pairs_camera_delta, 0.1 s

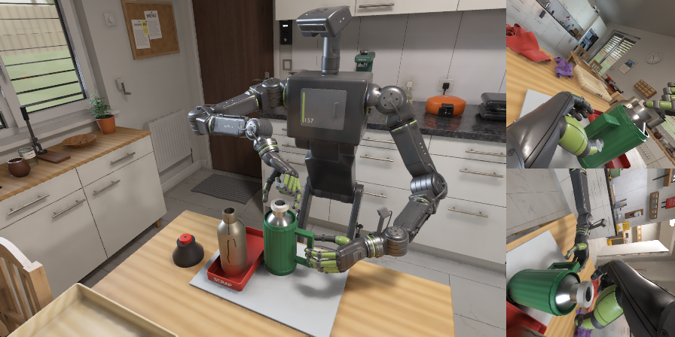R 76 93 836, -21 97 -9, 90 16 -41, 50, tips 15 3 124, 15 91 125, 6 44 74, -10 40 65, -21 39 60. L 171 217 831, -84 -7 53, 51 -41 76, 50, tips 15 -14 125, 21 -80 125, 3 -79 125, -13 -80 122, -28 -82 110. Base. Camera 703, -5 -89 -45

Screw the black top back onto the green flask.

R: position x=-2 y=-23 z=+2 rotation rx=+0.8 ry=+1.0 rz=+0.1 grip=+22 thumb thumb_x=+0 thumb_y=-15 thumb_z=-2 index index_x=+1 index_y=+15 index_z=-2 middle middle_x=+0 middle_y=+0 middle_z=+0 ring ring_x=+0 ring_y=+0 ring_z=+0 little little_x=+0 little_y=+0 little_z=+0 | L: position x=+0 y=+0 z=+0 grip=+1 thumb thumb_x=+0 thumb_y=+0 thumb_z=+0 index index_x=+0 index_y=+0 index_z=+0 middle middle_x=+0 middle_y=+0 middle_z=+0 ring ring_x=+0 ring_y=+0 ring_z=+0 little little_x=+0 little_y=+0 little_z=+0
